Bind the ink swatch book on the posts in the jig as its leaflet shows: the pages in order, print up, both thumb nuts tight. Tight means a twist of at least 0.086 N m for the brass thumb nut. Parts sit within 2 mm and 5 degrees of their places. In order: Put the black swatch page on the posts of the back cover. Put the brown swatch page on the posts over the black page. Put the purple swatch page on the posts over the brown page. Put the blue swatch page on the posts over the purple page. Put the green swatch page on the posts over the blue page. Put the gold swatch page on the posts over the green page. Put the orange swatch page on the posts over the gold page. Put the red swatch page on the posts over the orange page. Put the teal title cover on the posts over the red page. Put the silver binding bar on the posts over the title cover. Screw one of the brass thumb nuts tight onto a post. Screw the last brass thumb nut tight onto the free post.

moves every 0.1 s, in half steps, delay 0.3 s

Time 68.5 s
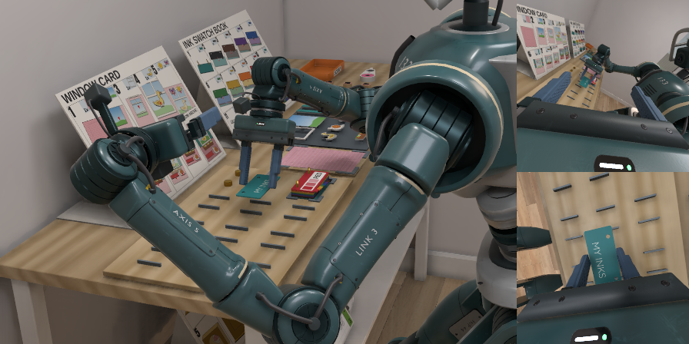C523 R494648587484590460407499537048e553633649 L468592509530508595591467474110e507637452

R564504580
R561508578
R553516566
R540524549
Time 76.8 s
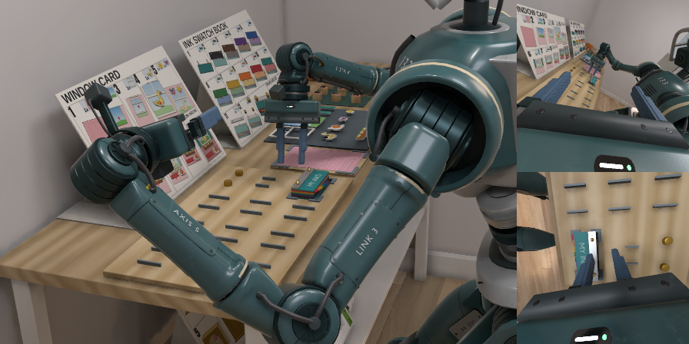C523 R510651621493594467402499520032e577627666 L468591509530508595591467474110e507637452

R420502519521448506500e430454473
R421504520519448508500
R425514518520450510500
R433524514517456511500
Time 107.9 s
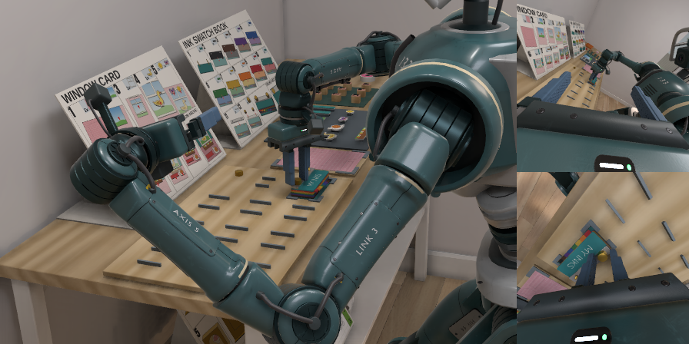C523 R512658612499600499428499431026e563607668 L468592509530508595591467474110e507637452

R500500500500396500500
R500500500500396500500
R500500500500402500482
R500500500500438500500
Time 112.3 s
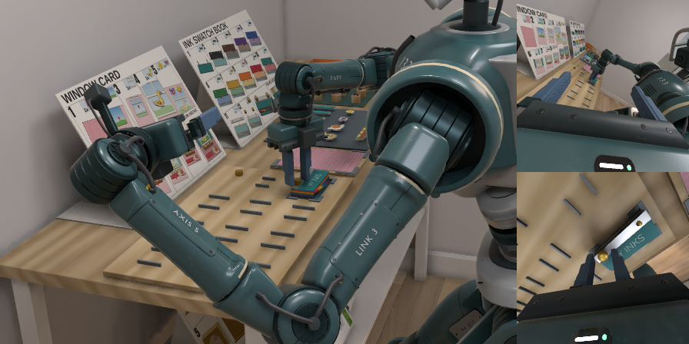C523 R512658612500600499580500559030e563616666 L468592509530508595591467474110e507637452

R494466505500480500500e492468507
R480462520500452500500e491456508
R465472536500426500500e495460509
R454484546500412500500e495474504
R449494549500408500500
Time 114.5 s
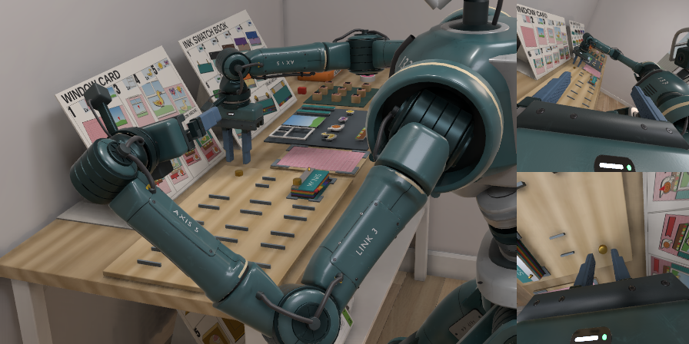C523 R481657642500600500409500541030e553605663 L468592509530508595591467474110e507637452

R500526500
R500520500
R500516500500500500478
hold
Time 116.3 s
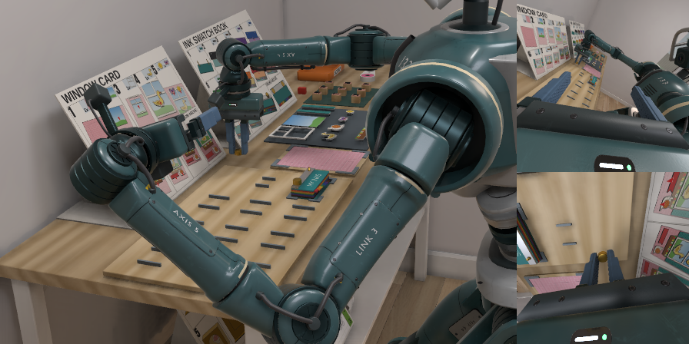C523 R482650642499600500401499515017e554602663 L468592509530508595591467474110e507637452

R572500475500398497500
R574502474498400499500
R575502475498398499500
R574504476498398499500
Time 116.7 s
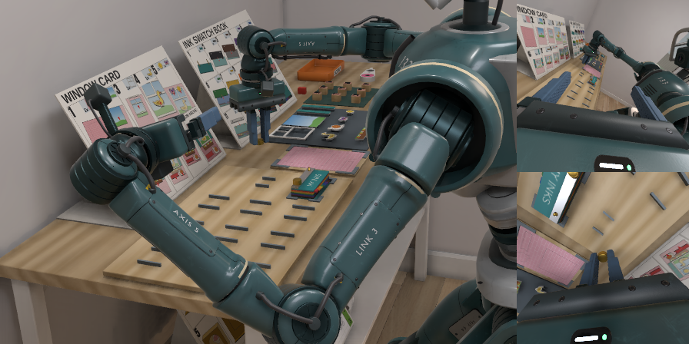C523 R495645638499600500417500445017e561599669 L468592509530508595591467474110e507637452

R570506476500402497500
R564510476501410498500
R545518484500442500500
R525522491498476499500
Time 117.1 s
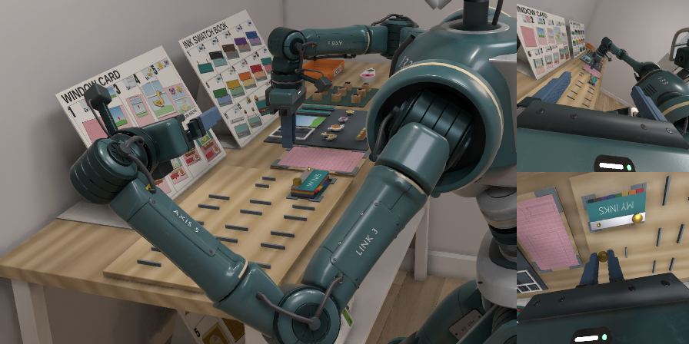C523 R511645633499600500477499403017e572600673 L468592509530508595591467474110e507637452

R510514497
R503506500
R500502500500500500500
hold
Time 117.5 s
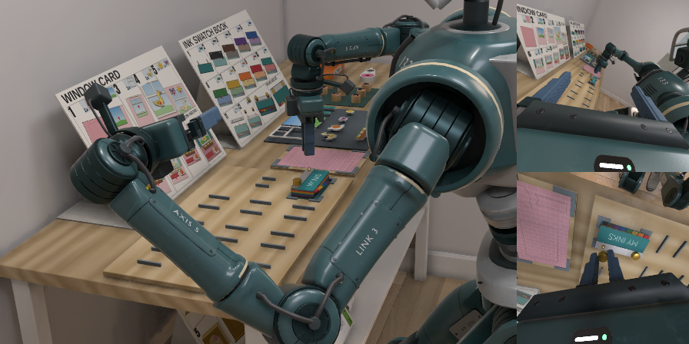C523 R519649630500600499513499401017e579601675 L468592509530508595591467474110e507637452

hold
R500510500
R500522500
R500526500
R498524499
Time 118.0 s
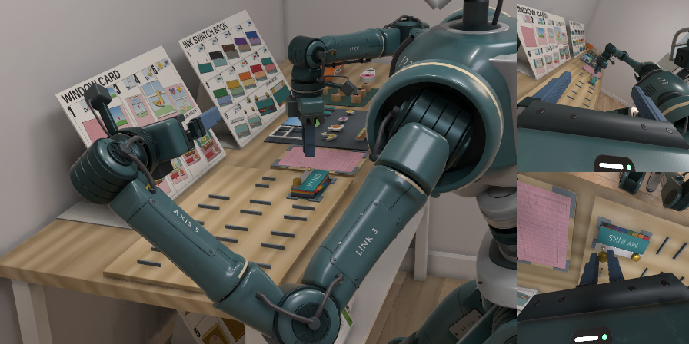C523 R519649630500600499513499401017e579601675 L468592509530508595591467474110e507637452

R500520500
R500516500
R500512500
R500512500
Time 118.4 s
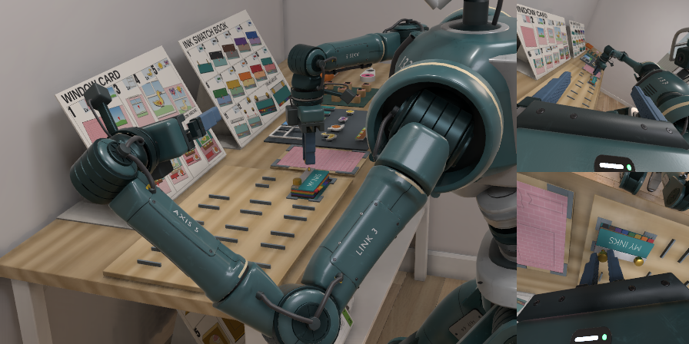C523 R519654630500600499513499401017e579603675 L468592509530508595591467474110e507637452

hold
hold
hold
R501504498500544500500
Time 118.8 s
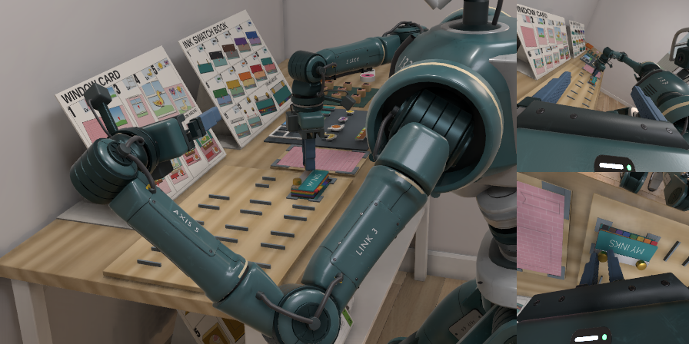C523 R519657630500600499513500401017e579604675 L468592509530508595591467474110e507637452

R501504498500590500500e502500501
R501504498500608500500
R501504498500608500500
R500502497498610499500
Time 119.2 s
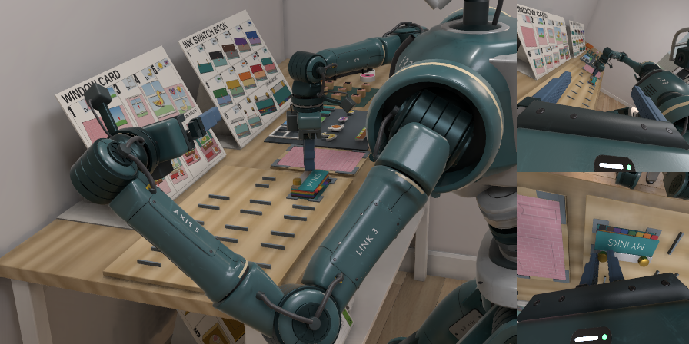C523 R519657630499600500491500400017e580604675 L468592509530508595591467474110e507637452

R500502497498610499500
R500502497500610500500
R500502497500610500500e502502501
R498502499499610502500
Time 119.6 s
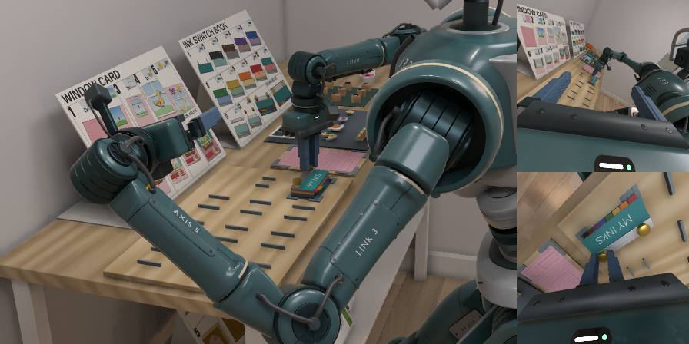C523 R519657629500600500422500437017e579605675 L468592509530508595591467474110e507637452

R498502499499610502500
R498502499499610502500
R498502499500612500500
R498502499500612500500
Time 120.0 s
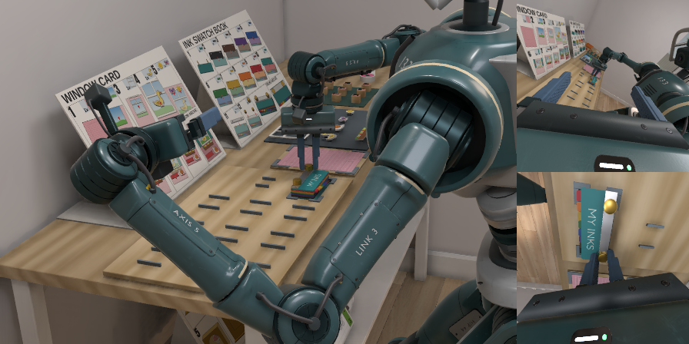C523 R519657629500600500401500512017e579606674 L468592509530508595591467474110e507637452

R498502499499610502500e498500499
R498502499499610502500
R498502499500610500500
R498502499500610500500
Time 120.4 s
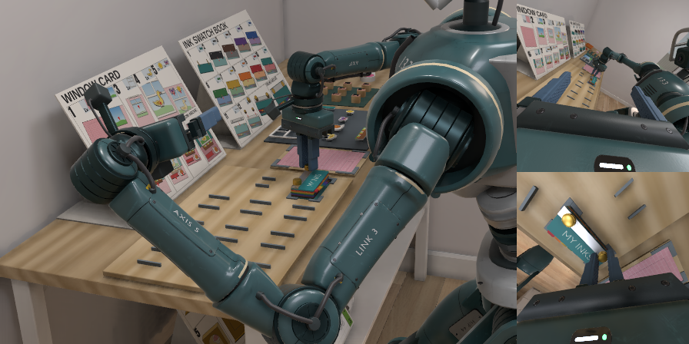C523 R519657630500600500440500580017e579607674 L468592509530508595591467474110e507637452

R500502500500610500500
R500502500499610502500
R500502500500610500500
R500502500500610500500
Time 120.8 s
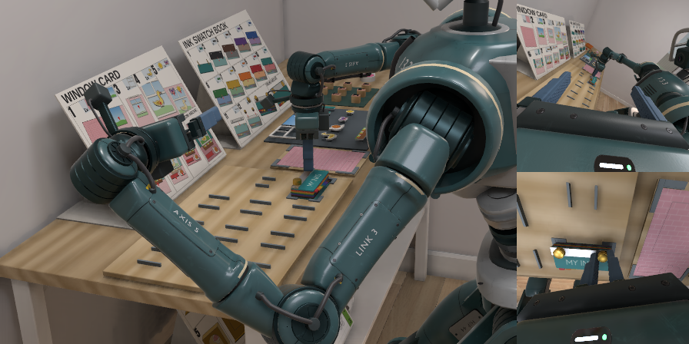C523 R519657630500600500516500599017e579608674 L468591509530508595591467474110e507637452

R500502500500612500500e503504500
R500502500500610500500
R500502500500610500500
R500502500500608500500
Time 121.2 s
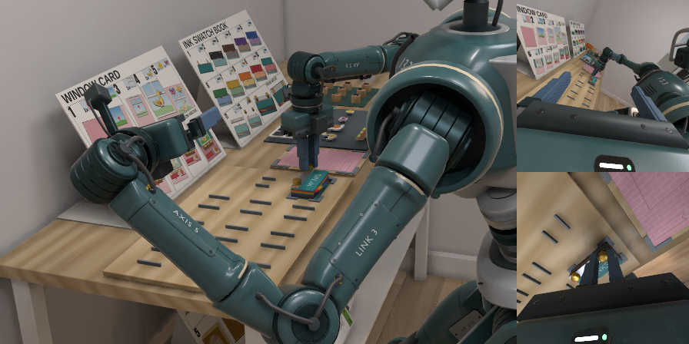C523 R519657630500600500583500556017e580610674 L468592509530508595591467474110e507637452

R500502500500602500500
R500502500500566500500
hold
hold
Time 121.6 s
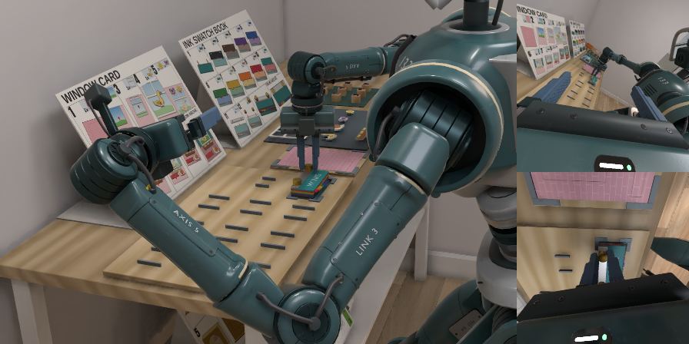C523 R519657630500600499598500480017e580611673 L468592509530508595591467474110e507637452

hold
R500502500500500500515
R500502500500500500509
hold
hold
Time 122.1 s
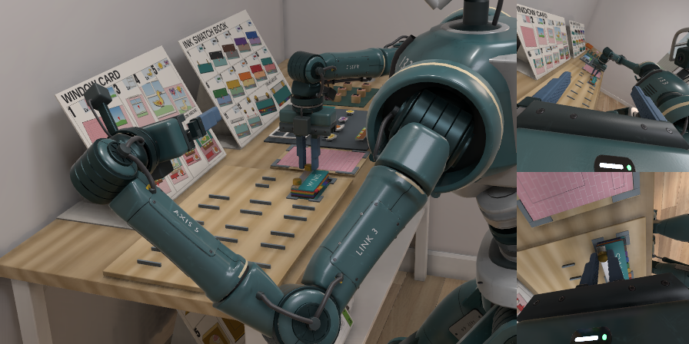C523 R519657630500600499592500461017e580612673 L468592509530508595591467474110e507637452

R500500500500474500500
R500498500500432500500e502490504
R500498500500400500500
R500498500500390500500
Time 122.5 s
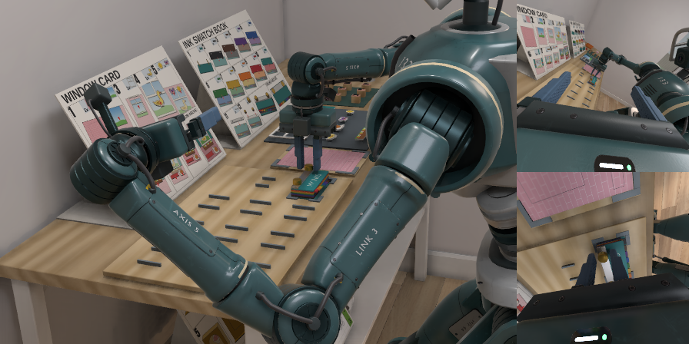C523 R519658630500600499592500461026e580612673 L468592509530508595591467474110e507637452

R500500500500388500500
R500500500500388500500
R498500499500388500500
R498498499500388500500
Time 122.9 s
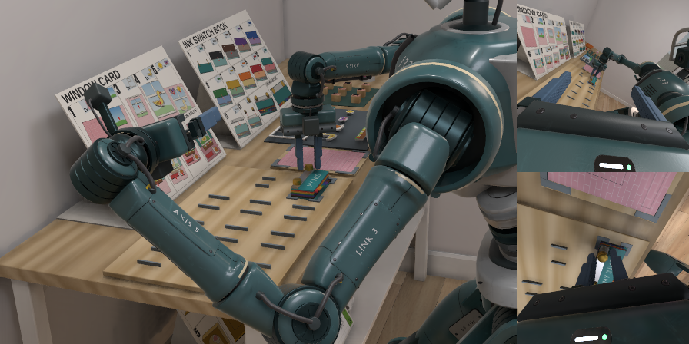C523 R519657630500600499597500523026e580610673 L468592509530508595591467474110e507637452

R500498500500388500500
R500500500500388500500e500490503
R500500500500390500500
R500500500500390500500
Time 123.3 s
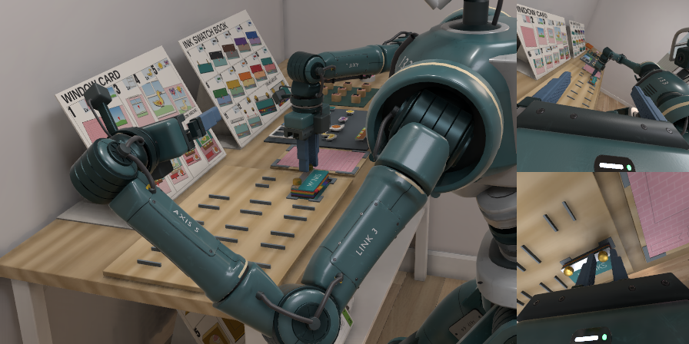C523 R519657630500600500549500587026e579609674 L468592509530508595591467474110e507637452

R501500498500388500500
R500500500500388500500
R500500500500390500500
R500500500500390500500
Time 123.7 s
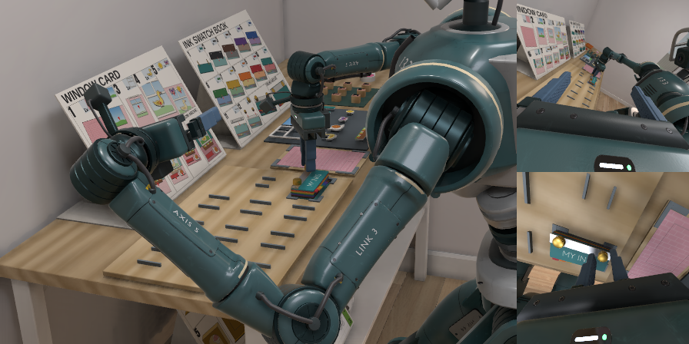C523 R519657630500600500470500595026e579608674 L468592509530508595591467474110e507637452

R500500500500388500500e500488503
R500500500500388500500
R502500501500388500500
R500500500500388500500
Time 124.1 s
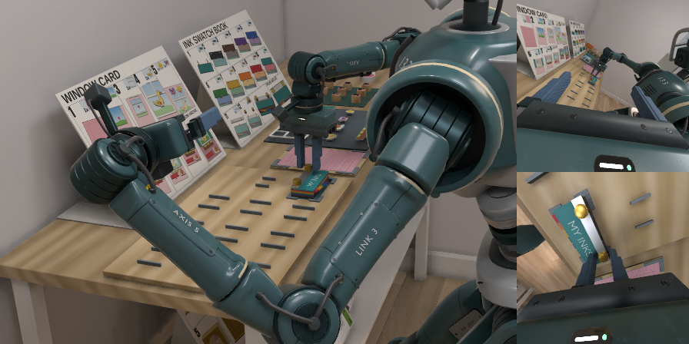C523 R519657629499600500409500542026e579607674 L468592509530508595591467474110e507637452

R500500500501390498500
R500500500501388498500
R500500500500388500500
R500500500500390500500
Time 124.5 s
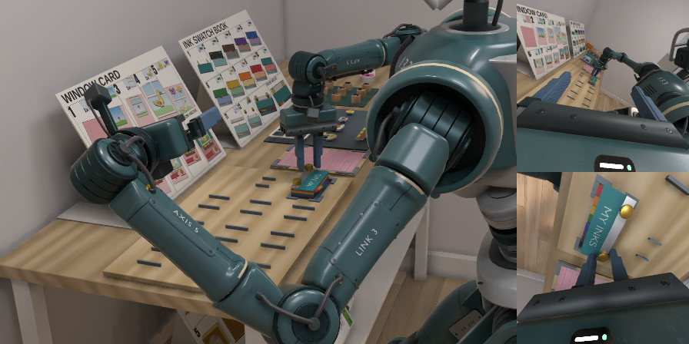C523 R519657630499600500404499472026e580605675 L468592509530508595591467474110e507637452

R500500500500390500500
R500500500500388500500e497488500
R500500500500412500482
R500502500500456500500
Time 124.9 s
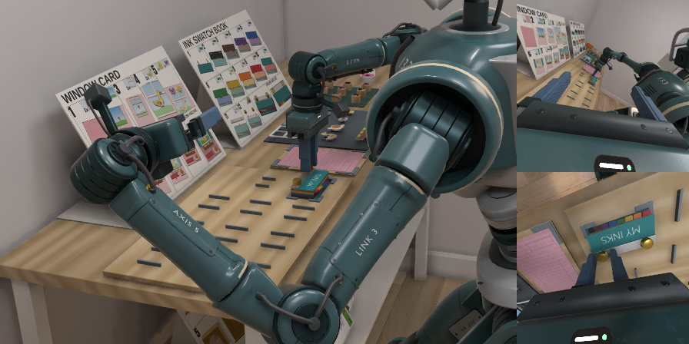C523 R519657630499600500465499406026e579604675 L468592509530508595591467474110e507637452

R500502500500514500500
R500504500500568500500
R500504500500600500500
R500502500498612499500
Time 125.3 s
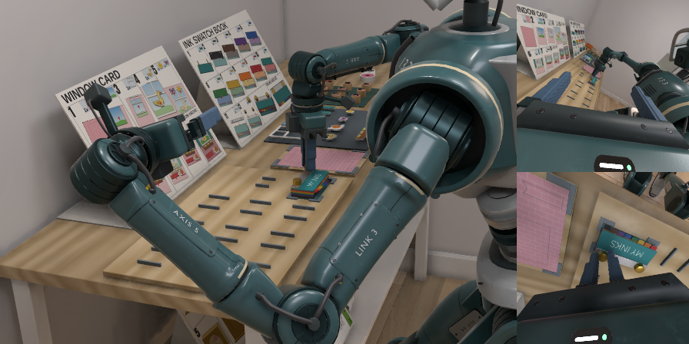C523 R519657630499600499524500403017e579603675 L468592509530508595591467474110e507637452

R500502500498614499500
R500502500500612500500
R500502500500612500500
R500502500500612500500e500500500
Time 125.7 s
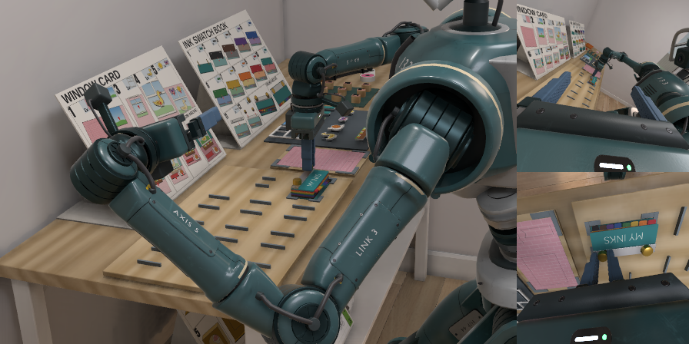C523 R519657630499600499463499407016e579604675 L468592509530508595591467474110e507637452

R500502500500612500500
R500502500500612500500
R500502500500612500500
R500502500500610500500
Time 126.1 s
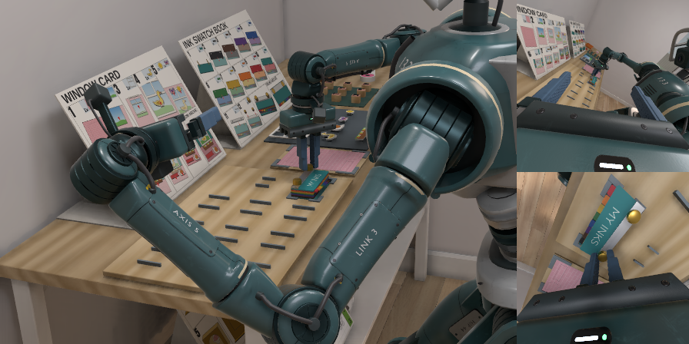C523 R519657630500600500406500465016e579605675 L468591509530508595591467474110e507637452

R498502499500610500500
R498502499500612500500
R498502499500612500500
R500502500499612502500e503500500
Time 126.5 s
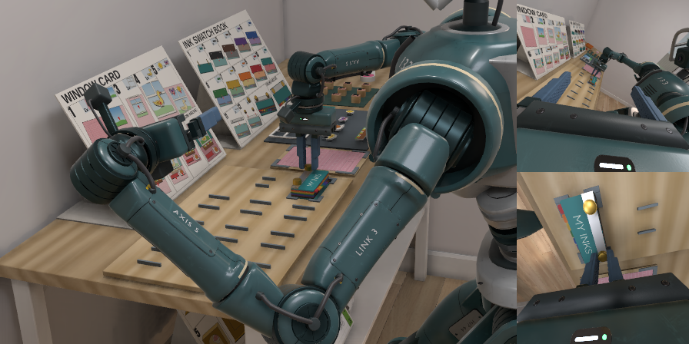C523 R519657630500600500411500545016e579606674 L468592509530508595591467474110e507637452

R500502500499610502500
R500502500500610500500
R498502499500612500500
R498502499500612500500
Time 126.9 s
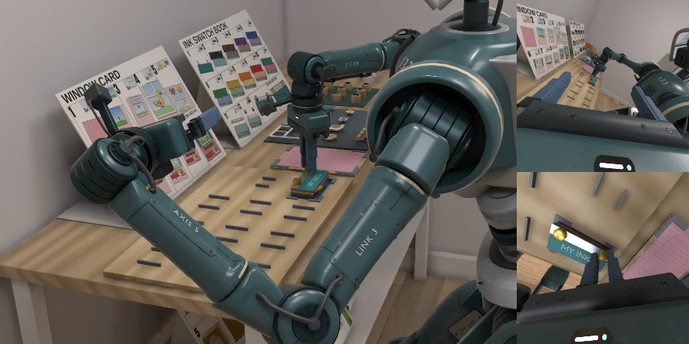C523 R519657630500600499473500596016e580608674 L468591509530508595591467474110e507637452

R500502500500612500500
R500502500500612500500
R500502500500610500500e498502499
R500502500500610500500
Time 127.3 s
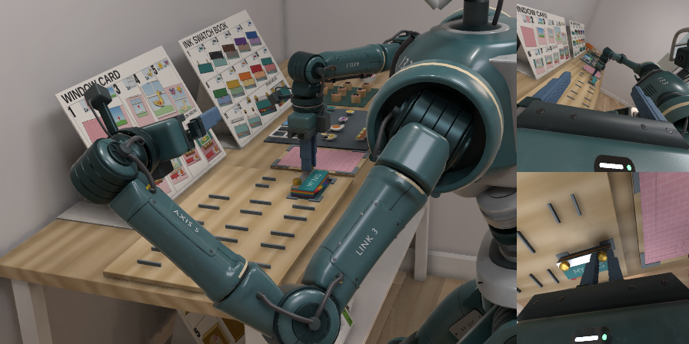C523 R519657630500600499552501585016e580609674 L468592509530508595591467474110e507637452

R500502500500612500500
R500502500500612500500
R500502500500586500500
R500502500500542500500
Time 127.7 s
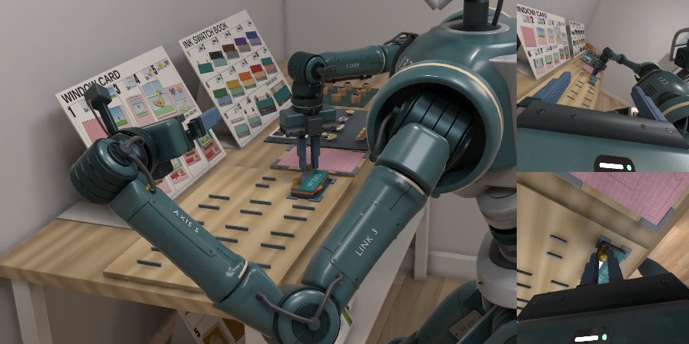C523 R519657630500600500598500520016e580610674 L468592509530508595591467474110e507637452

R500502500500512500500
hold
hold
R500502500500498500515
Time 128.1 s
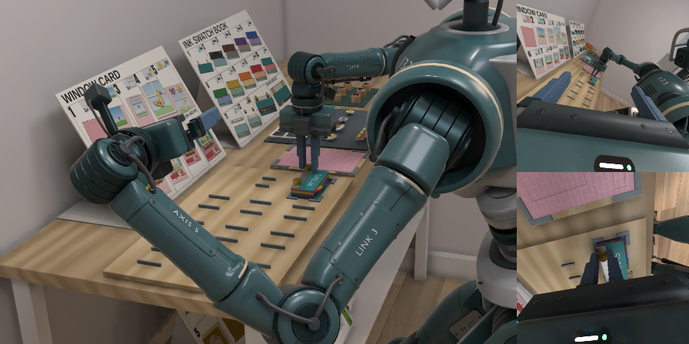C523 R519657630500600500592500461016e580612673 L468592509530508595591467474110e507637452

R500502500500498500510
hold
hold
R500500500500476500500
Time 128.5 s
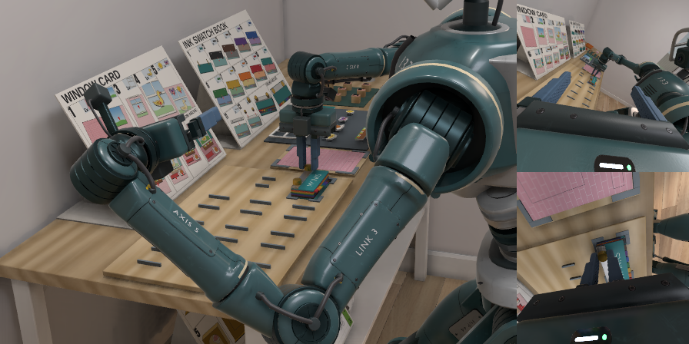C523 R519658630500600500592500461019e580612673 L468592509530508595591467474110e507637452

R500500500500432500500
R500498500500400500500
R500498500500390500500
R500500500500388500500
